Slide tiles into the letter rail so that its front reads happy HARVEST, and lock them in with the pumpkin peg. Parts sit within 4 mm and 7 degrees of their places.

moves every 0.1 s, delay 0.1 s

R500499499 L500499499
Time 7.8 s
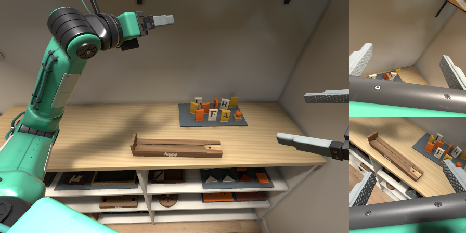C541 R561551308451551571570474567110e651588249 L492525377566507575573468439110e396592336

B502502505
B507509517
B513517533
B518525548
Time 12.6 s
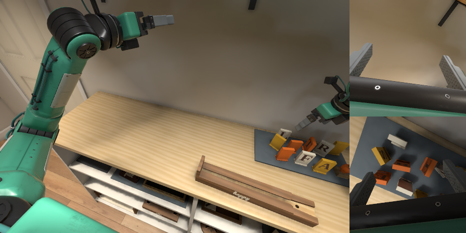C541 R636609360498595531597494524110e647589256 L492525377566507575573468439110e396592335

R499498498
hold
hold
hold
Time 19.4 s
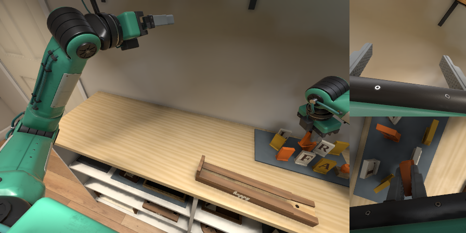C541 R630612346536593506517500401011e650568260 L492525377566507575572468439110e396592335

R495496485500482500500
R494496485500482500500
R494497486500482501500
R494497486500482501500
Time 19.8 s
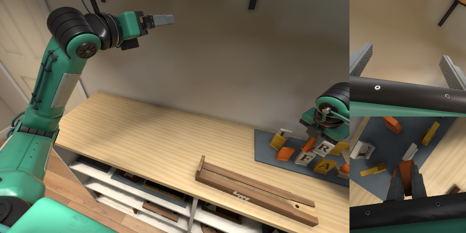C541 R627610340532593515543500410011e654568251 L492525377566507575572468439110e396592336

R494497485500482500500
R494498485500482500500
R494498485500482500500
R493498485500482501500
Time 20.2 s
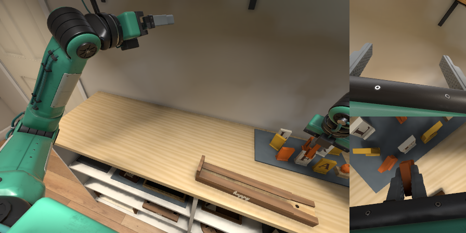C541 R625610335528593523564500423011e658567242 L492525377566507575572468439110e396592336

R493498485499483501500
R494499485499483500500
R493499485500482500500
R493498485500482500500
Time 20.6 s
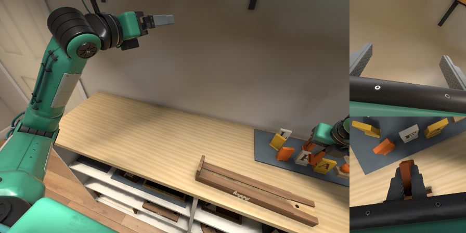C541 R622609328520594530584499446011e660567234 L492525377566507575572468439110e396592336

R494498485500482500500
R493499484500482501500
R493500484500482501500
R493500484500482501500
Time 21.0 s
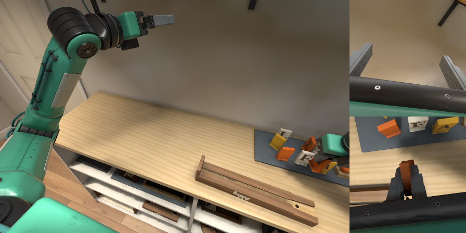C541 R619609321510593534596500472011e662567225 L492525377566507575572468439110e396592336

R493499484500482500500
R493499484500482500500
R493499484500482501500
R493500484500482501500
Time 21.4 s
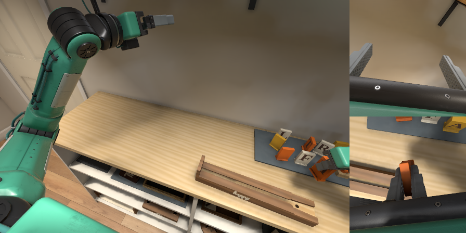C541 R616609315500593536600500500011e663567216 L492525377566507575572468439110e396592336

R492501484500482500500
R493501484500482500500
R493500484500482501500
R493500483500482501500
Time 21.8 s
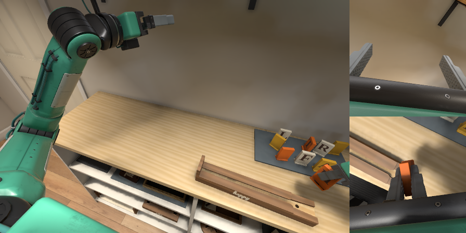C541 R613610308490593535596500527011e663566209 L492525377566507575573468439110e396592336

R493501483500482500500
R493502484500482500500
R493502484500482500500
R493502483500482500500
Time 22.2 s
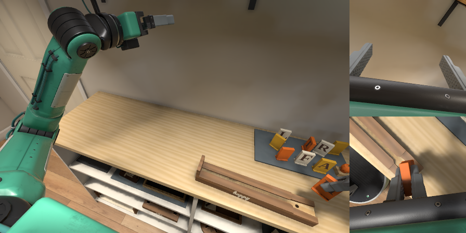C541 R610611301481593531585500553011e663566202 L492525377566507575573468439110e396592336

R493502483500482501500
R493503483500482501500
R494504483500482500500
R493506483499482500500
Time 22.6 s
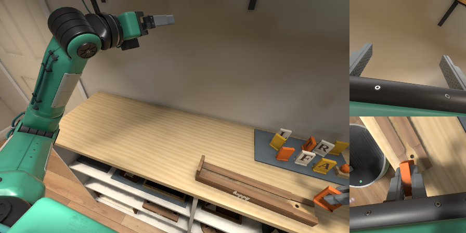C541 R607612294473593524567500574011e662565197 L492525377566507575573468439110e396592336

R493508482499482500500
R493514480500483500500
R493520479500486500500
R495521485500491500500
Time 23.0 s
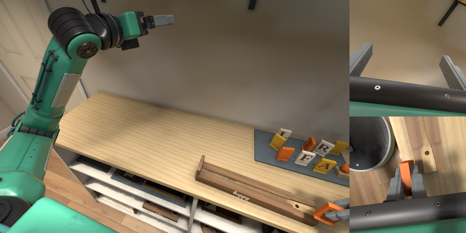C541 R604618286468593516545500589011e662565193 L492525377566507575573468439110e396592336

R497518493
R499510498
hold
hold
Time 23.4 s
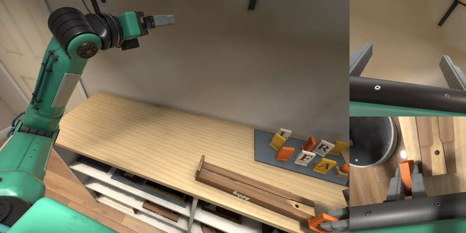C541 R603625283467593514540500592011e661566192 L492525377566507575573468439110e396592336

hold
R505500507
R510502515
R514503521e503502516
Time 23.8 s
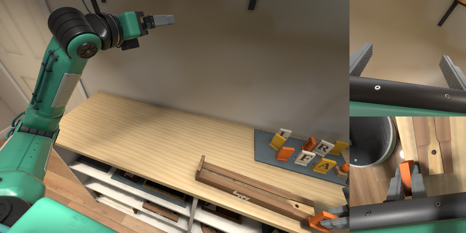C541 R605625286467593514540500591011e661567193 L492525377566507575573468439110e396592336

R515503523501501501500
R512504520
R508507514
R504509508
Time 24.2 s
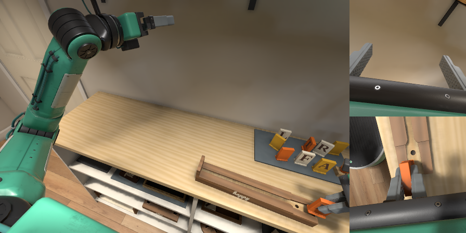C541 R611627295466593515541500591011e662568199 L492525377566507575573468439110e396592336

R501511503
R499510501
R498508500
R498507500
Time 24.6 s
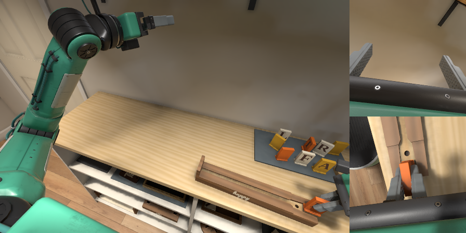C541 R612632297466593515541500591011e662570201 L492525377566507575573468439110e396592336

R498506500
hold
hold
hold
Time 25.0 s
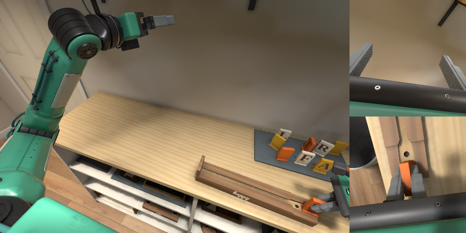C541 R611634297467593515541500591011e662571202 L492525377566507575573468439110e396592336

R495500501
R491500503
R489500504
R488500504
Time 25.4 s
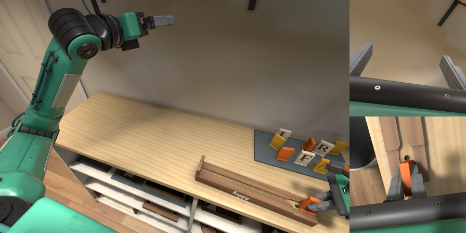C541 R609634298467593515541500591011e662571204 L492525377566507575573468439110e396592336

R486500504
R486500505
R486500505
R485500505
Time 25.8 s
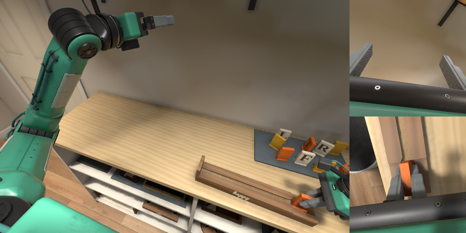C541 R604634301467593515541500591011e662573208 L492525377566507575573468439110e396592336

R484500505
R484500505
R487500505e499502514
R489500504e500499511
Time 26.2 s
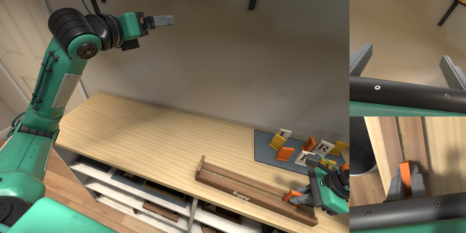C541 R598634303467593515541500591011e662575214 L492525377566507575573468439110e396592336

R491500502e499501509
R493500501
hold
hold
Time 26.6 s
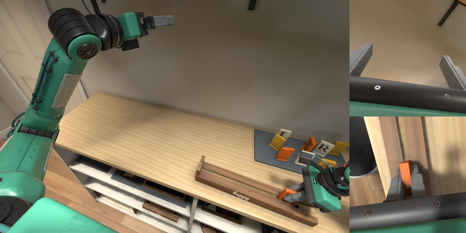C541 R594634305467593515541500591011e662575217 L492525377566507575573468439110e396592336

hold
R499500499500500500516
hold
hold
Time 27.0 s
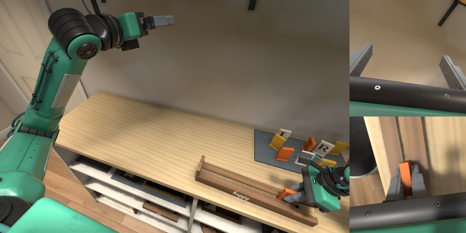C541 R594634304467593515541500591023e662575217 L492525377566507575573468439110e396592336

hold
R501493499
R502484498
R507475499
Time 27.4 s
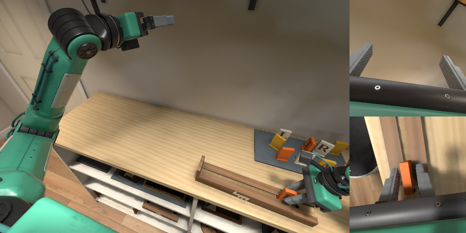C541 R595632304467593515541500591027e662575217 L492525377566507575573468439110e396592336

R516466502
R527467509
R538478516500499500500
R544488520
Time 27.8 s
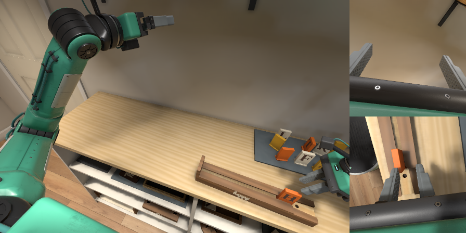C541 R604619307467593515541500591027e663571215 L492525377566507575573468439110e396592336

R546494522500499499500
R546497523500498499500
R546498523
R546500524500499499500e498500520
